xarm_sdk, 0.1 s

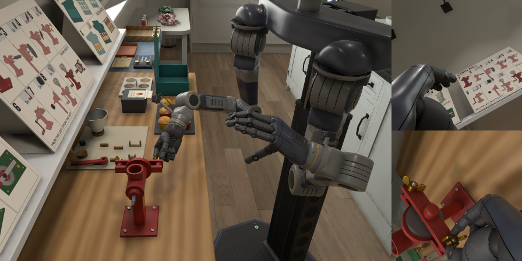R 463 -32 165, 44 90 -5, 42 -25 -87, 6, tips 14 32 124, 16 60 126, 7 45 63, -10 43 56, -22 42 51. L 343 233 382, 71 -58 -40, -34 21 -92, 96, tips 15 12 123, 21 -106 124, 4 -106 125, -13 -107 122, -28 -104 102. Base. Camera 670 742 781, -33 -78 -54, -93 37 2
right.set_servo_cartesian([463.0, -32.4, 165.1, -93.0, -29.0, -24.9])
right.set_gripper_position(53)
right.move_thumb(13.5, 31.6, 124.1)
right.move_index(16.2, 60.4, 125.9)
right.move_middle(6.8, 44.7, 62.6)
right.move_ring(-10.0, 43.1, 55.5)
right.move_little(-22.0, 41.8, 50.7)
left.set_servo_cartesian([343.1, 232.7, 381.5, -113.4, -3.1, -128.2])
left.set_gripper_position(850)
left.move_thumb(15.0, 12.0, 123.1)
left.move_index(21.1, -105.7, 124.2)
left.move_middle(4.0, -106.2, 125.3)
left.move_ring(-12.5, -106.9, 121.5)
left.move_little(-28.1, -104.4, 102.2)
base.move(0.0, 0.0, 0.0)

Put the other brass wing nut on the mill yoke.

right.set_servo_cartesian([463.1, -30.8, 166.6, -92.7, -28.9, -24.2])
right.set_gripper_position(109)
right.move_thumb(13.6, 25.6, 124.1)
right.move_index(15.2, 66.4, 125.4)
right.move_middle(6.8, 44.2, 64.1)
right.move_ring(-10.0, 42.2, 56.5)
right.move_little(-21.8, 41.3, 51.7)
left.set_servo_cartesian([342.9, 233.4, 381.5, -113.4, -3.0, -128.2])
